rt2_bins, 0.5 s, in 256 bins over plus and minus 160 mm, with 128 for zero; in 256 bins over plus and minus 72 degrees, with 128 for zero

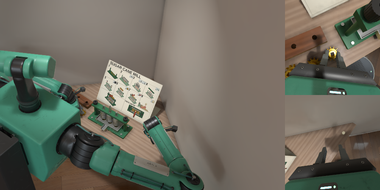R 488 -402 172, 29 -30 -91, -72 -69 0, 41. L 517 196 27, 33 -25 -91, -61 -79 0, 25. Base. Camera -395 -699 1443, 63 33 -71, 54 -84 8

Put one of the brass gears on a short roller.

0 128 128 128 128 128 128 159 128 128 141 128 128 128 254 128 128 128
